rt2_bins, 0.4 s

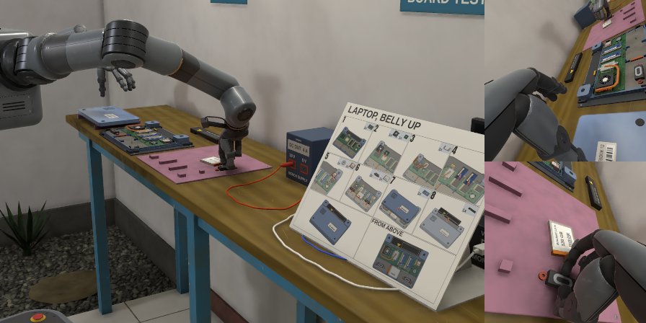R 523 -413 5, 1 0 -100, 53 85 0, 6, tips 18 29 107, 25 60 109, 6 44 72, -13 40 63. L 590 319 124, 11 -24 -97, -38 89 -26, 96, tips 17 13 122, 29 -106 123, 6 -107 125, -18 -107 121. Base. Camera -518 -1682 490, 63 73 -27, 76 -65 0

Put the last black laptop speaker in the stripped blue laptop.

0 128 128 134 128 128 128 255 128 130 127 128 125 127 128 128 125 128 128 125 128 128 128 128 128 128 0 128 128 128 128 128 128 128 128 128 128 128 128 128 128 128
